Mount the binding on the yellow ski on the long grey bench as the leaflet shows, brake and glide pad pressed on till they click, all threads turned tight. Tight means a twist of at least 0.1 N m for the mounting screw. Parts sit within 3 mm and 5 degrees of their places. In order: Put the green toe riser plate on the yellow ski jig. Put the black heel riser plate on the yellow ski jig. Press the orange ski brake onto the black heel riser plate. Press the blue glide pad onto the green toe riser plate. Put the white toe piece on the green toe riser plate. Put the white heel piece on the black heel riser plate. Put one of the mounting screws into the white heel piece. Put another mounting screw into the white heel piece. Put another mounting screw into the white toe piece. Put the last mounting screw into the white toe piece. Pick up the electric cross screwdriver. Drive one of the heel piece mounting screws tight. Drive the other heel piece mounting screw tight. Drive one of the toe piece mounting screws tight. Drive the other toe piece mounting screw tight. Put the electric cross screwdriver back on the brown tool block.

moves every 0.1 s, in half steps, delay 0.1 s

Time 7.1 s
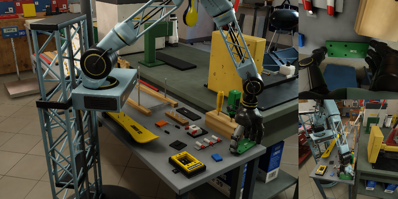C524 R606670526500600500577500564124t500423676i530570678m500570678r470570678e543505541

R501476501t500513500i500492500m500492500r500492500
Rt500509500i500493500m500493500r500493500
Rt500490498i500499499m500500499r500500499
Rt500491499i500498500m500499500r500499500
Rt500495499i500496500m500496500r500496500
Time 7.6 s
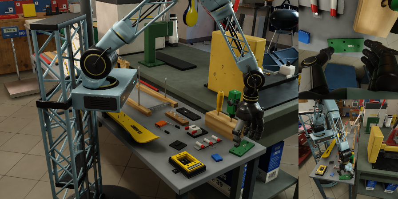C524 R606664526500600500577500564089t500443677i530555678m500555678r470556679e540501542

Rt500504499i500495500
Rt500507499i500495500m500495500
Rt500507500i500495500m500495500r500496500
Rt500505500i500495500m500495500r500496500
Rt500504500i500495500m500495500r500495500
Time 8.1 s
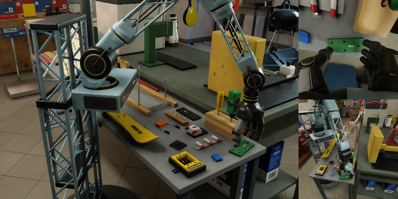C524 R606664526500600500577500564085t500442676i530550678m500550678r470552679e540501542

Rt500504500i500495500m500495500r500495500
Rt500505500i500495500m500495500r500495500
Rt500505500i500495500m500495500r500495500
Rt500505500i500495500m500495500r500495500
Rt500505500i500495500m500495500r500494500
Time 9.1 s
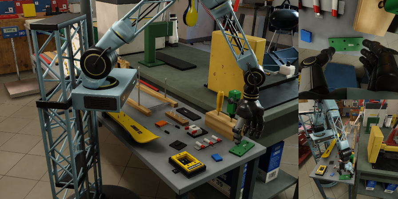C524 R606661526501600500577500564082t500446676i530552678m500552679r470552679e538499542

R500488500t500488499i500512499m500512499r500511499
Rt500488499i500511499m500512499r500511499
Rt500486500i500511500m500511500r500511500
Rt500488500i500511500m500511500r500512500
Rt500488500i500511500m500511500r500512500
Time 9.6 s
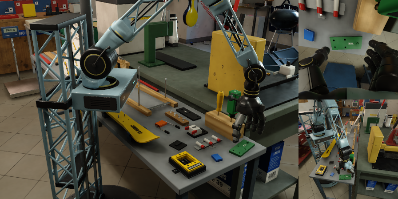C524 R606658526501600500577500564118t500429676i530570678m500570678r470570678e537497542

Rt500491500i500509500m500508500
Ri500505500
hold
hold
R496522496501492501500
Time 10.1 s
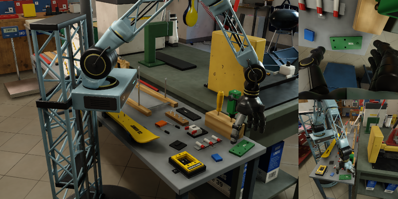C524 R606658526500600500577500564142t500416676i530582678m500582678r470582678e537498542

R493546493501486501500
R491562492501486501500
R496558496
R497546500
R500536500
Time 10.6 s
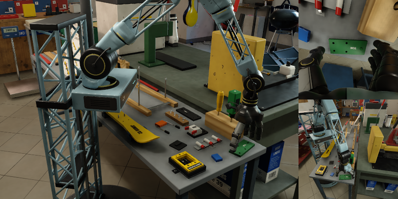C524 R605668525499600500571500570143t500415676i530582678m500582678r470582678e542504539

R500518500
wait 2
R500502500
hold
Rt500505500i500497500m500497500r500497500
Rt500506500i500495500m500496500r500495500
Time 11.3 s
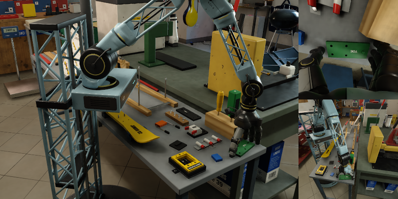C524 R605673525500600501571499570141t500417676i530580678m500581678r470581678e544506538

Ri500495500m500495500
Rt500504500i500495500m500495500r500495500
Ri500495500m500495500r500495500
Rt500503500i500495500m500495500r500494500
Rt500503500i500495500m500495500r500494500
Rt500504500i500494500m500494500r500494500
Rt500502500i500499500m500494500r500494500
Rt500499500m500494500r500493500
Rt500503501i500497501m500498501r500497501
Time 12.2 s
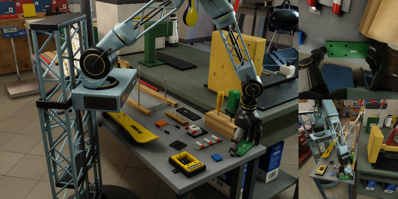C524 R605673525500600501571499570127t500422675i530572678m500572677r470571677e544506537

Rt500511502i500493501m500496501r500496501
Rt500519503i500490501m500493501r500493501
Rt500520503i500490501m500491501r500491501
R499494501t500520502i500489501m500489501r500489501
R499476501
R500460500i500489501
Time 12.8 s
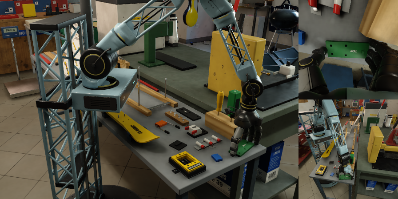C524 R605672525500600501571500570124t500423676i530571678m500571678r470570678e544506538

R501454499
R501466499
R500484500
hold
hold
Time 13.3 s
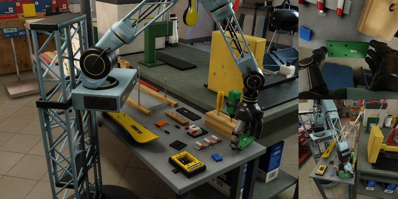C524 R605664525500600500571500570124t500423676i530570678m500571678r470570678e540501539

hold
R500468500
R500436500
R500404500
R500396500
R501388499e440444518
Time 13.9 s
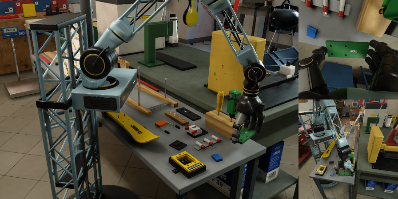C524 R604654525500600500571500570124t500423676i530570678m500571678r470570678e534495540

R500386500
R500386500
R500388500
R501390499
R500392500
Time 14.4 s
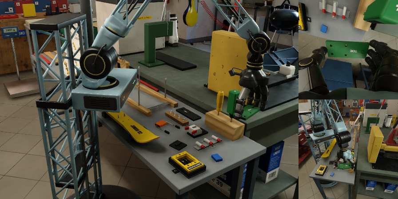C524 R604626525500600500571500570124t500423676i530570678m500571678r470570678e518482543

R500406500
R500424500
R500458500
R501484499
hold
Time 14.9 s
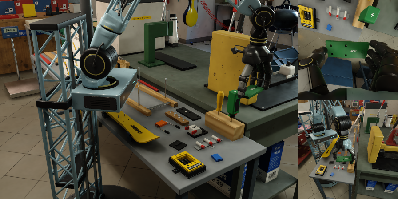C524 R604604525500600500571500570124t500423676i530570678m500571678r470570678e508475545

hold
hold
B498500501
B490500505
B479500511
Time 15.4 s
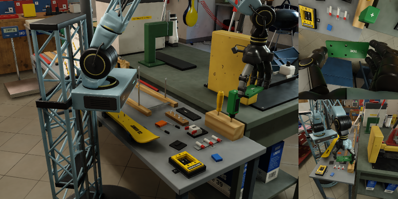C524 R604605525500600500571500570124t500423676i530570678m500571678r470570678e508475545

B468500517
B458499522
R499498501 B449499527
R497498503 B441498531
B435498534
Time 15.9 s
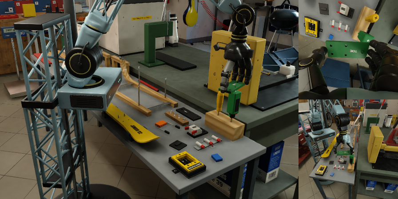C524 R587605540499600500566500575124t500423676i530570678m500571678r470570678e492475552

R499500501 B430498536
B427498536
B427497538
B428497538
B432498534
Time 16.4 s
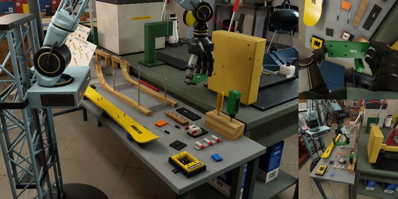C524 R552604565500600500556500583124t500423676i530570678m500571678r470570678e457475563

B437498530
B444498528
B452499525
B462499518
B473499514
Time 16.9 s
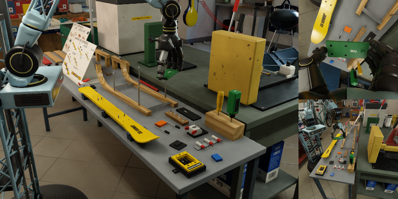C524 R522604580500600500547500588124t500423676i530570678m500571678r470570678e426475569

R504500498 B484500508
hold
hold
hold
hold
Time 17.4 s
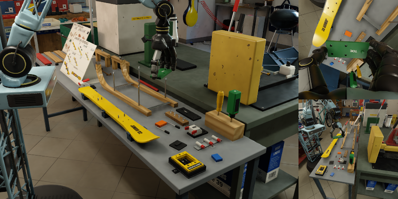C524 R517605582500600500546500589124t500423676i530570678m500571678r470570678e419475570

hold
hold
R477520504500484500500
R455542507500468500500
R432564511500454500500
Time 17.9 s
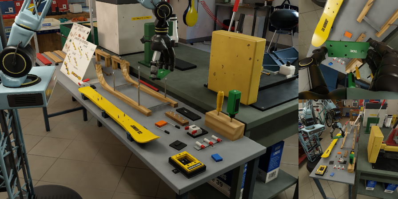C524 R514607583499600500539500592124t500423676i530570678m500571678r470570678e418475570

R425572513500448500500
R418578514500444500500
R417576513500444500500
R417578513500444500500
R417578513500444500500
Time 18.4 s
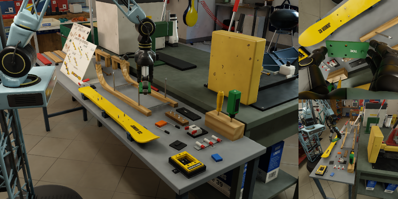C524 R495626586500600500494500600124t500423676i530570678m500571678r470570678e416474568

R418578514500444500500
R421572514500446500500
R432562511500454500500
R447550508500464500500
R469528504501480501500
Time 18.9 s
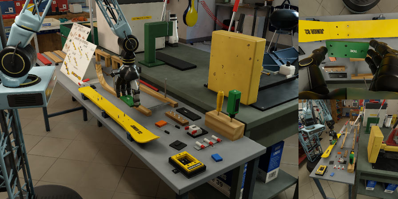C524 R476644589500600499451501587124t500423676i530570678m500571678r470570678e420476568

R487510502
R499500499500500500500
hold
hold
R493508493
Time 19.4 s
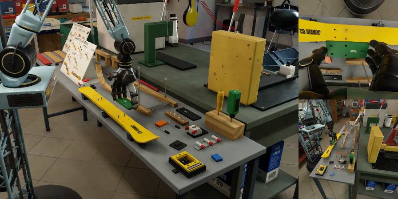C524 R473647589500600499446501584124t500423676i530570678m500571678r470570678e421477568

R485520486
R478528482
R478528482
R477528484499500501500
R478526485
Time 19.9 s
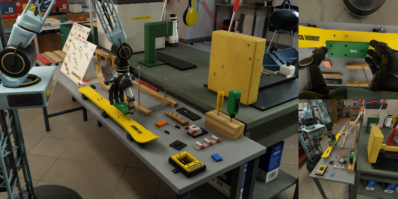C524 R469652586500600499446501584124t500423676i530570678m500571678r470570678e424478568

R484524488
R488522492
R494520497
R500516500
hold
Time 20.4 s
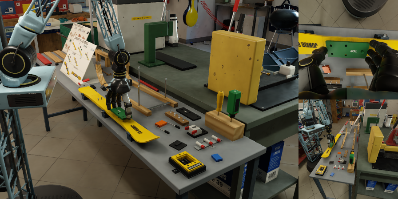C524 R466658584499600499446501584124t500423676i530570678m500571678r470570678e428481569

hold
hold
R500506500
R500510500
R500514500
R500512500
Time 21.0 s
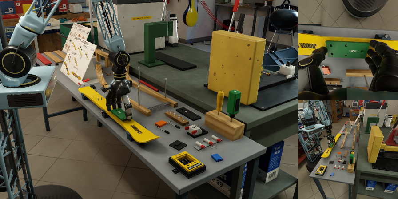C524 R466660584499600499446501584124t500423676i530570678m500571678r470570678e430482570

R500508500
hold
hold
R500500500t500514502i500492501m500492501r500492501
R500498500t500505501i500497501m500497501r500497501
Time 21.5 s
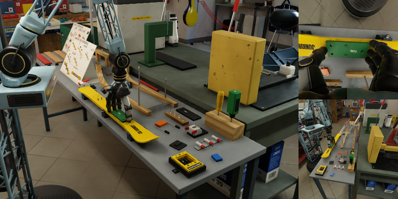C524 R466662584499600499446500584124t500423676i530570678m500571678r470570677e431483570

Rt500499500i500501500m500501500r500501500
hold
Ri500501500m500501500r500501500
Rt500499500i500501500m500501500r500501500
Rt500497500i500503500m500503500r500503500
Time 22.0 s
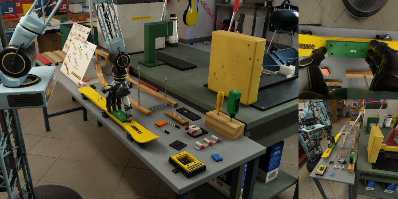C524 R466661584499600499446501584128t500421676i530572678m500572678r470572677e431483571

Rt500494500i500507500m500507500r500508500
Rt500493500i500509500m500509500r500510500
Ri500509500m500508500r500509500
Rt500498500i500505500m500505500
hold
hold
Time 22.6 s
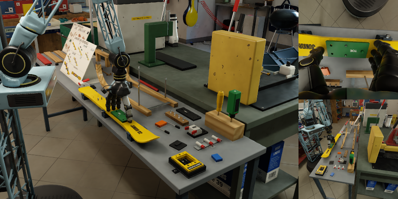C524 R466661584499600498446501584146t500414675i530584678m500583678r470584677e431483571

R500480500t500501500i500499500m500499500r500499500
R503460500t500498500i500502500m500502500r500502500
R520444505t500495500i500505500m500505500r500505500
R544444514
R577466523e503502497
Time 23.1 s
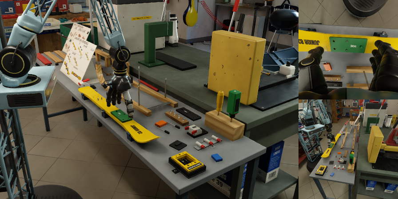C524 R469653584500600499446501584152t500411675i530587678m500588678r470588677e426479568

R599490529r500500501e537524507
R610510531t500500501e560540512
R613514534e563544512
R610514531501500499500e560548512
R612512533
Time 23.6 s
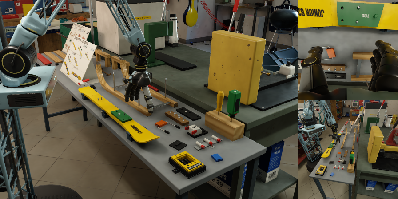C524 R494652592499600498446501584152t500409676i530589678m500589678r470589678e434485569

R610512531
R612512533
R610514531
R612514533
R610514531
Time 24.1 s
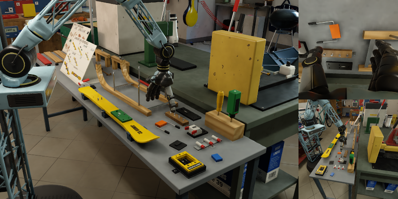C524 R522655600499600499446500584152t500409676i530589678m500589678r470589678e449499572

R610512531
R610512531503502497500
R605512531e548570522
R590510526e539564523
R570508521e530554517
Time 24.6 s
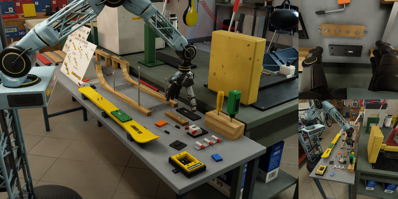C524 R549658608499600500446499584152t500409676i530589678m500589678r470589678e463516576

R541504511
hold
hold
hold
hold
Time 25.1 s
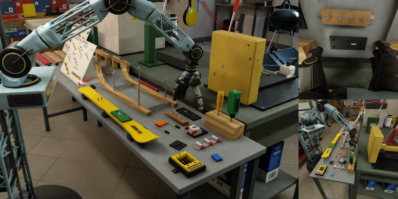C524 R556658610500600500446500584152t500409676i530589678m500589678r470589678e467524578

hold
hold
R499500499
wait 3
R500522500500498500500
R499544501
R499560501
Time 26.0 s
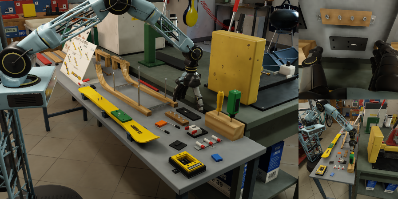C524 R556661610500600500446500584152t500409676i530589678m500589678r470589678e467524578

R499556501
R499544499
R500534500
R500518500
hold
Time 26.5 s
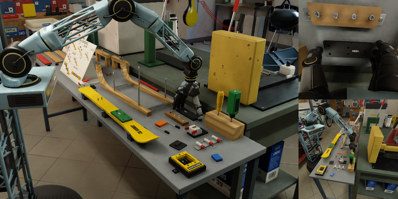C524 R556673610500600500446500584152t500409676i530589678m500589678r470589678e471532579

hold
R500502500
hold
Rt500503500i500496500m500496500r500497500
Rt500505500i500495500m500494500r500495500
Ri500495500m500494500
Rt500504500i500495500m500495500r500495500
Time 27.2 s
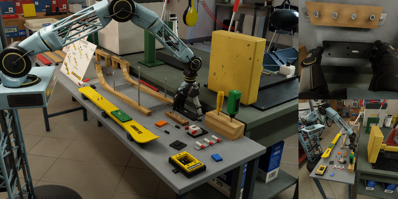C524 R556673610500600500446500584148t500412676i530584678m500584678r470585678e471532579

Rt500499500i500495500m500499500r500495500
Ri500499500r500495500
Rr500494500
Rr500494501
Rt500508502i500495501m500495501r500497501
Rt500515504i500492502m500492502r500494502
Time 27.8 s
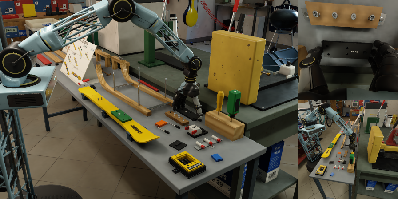C524 R556673610500600500446500584147t500412676i530581678m500582678r470581677e471532579

Rt500520505i500489502m500490502r500491502
Rr500490503
R500492500t500519504i500489502m500489502r500488502
R500474500
R500458500r500489502
R500452500
R500466500
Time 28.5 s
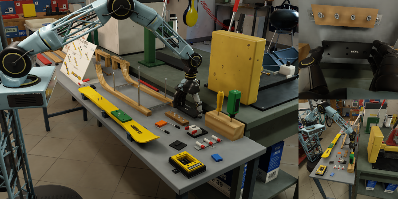C524 R556667610500600500446500584144t500412675i530580678m500580678r470580678e470529578

R500484500
hold
hold
R500460500500508500500
R500418500500518500500
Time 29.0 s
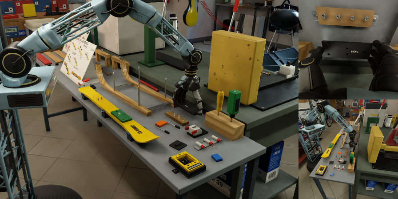C524 R556664610500600500446500584144t500412675i530580678m500580678r470580678e468527578

R496384502499526499500
R483384503500532500500
R465392508500544500500
R442402509499554501500
R424424511499560501500
